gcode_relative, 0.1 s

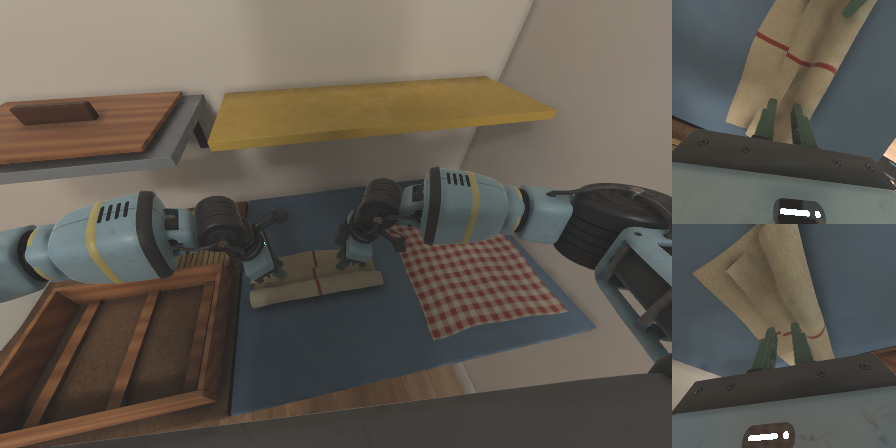R 502 -54 68, 9 32 -94, -99 15 -4, 21. L 489 94 70, 14 -31 -94, -94 -34 -3, 21. Base. Head -6 47. Camera 176 -8 549, 68 -7 -73, -10 -100 0

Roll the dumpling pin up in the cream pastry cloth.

T1 G91 G1 X-7.1 Y6.3 Z0.4 A3.2 B-0.5 C-3.7 S20.9
T2 G91 G1 X-6.0 Y-7.0 Z0.8 A-2.9 B-0.9 C3.7 S21.1
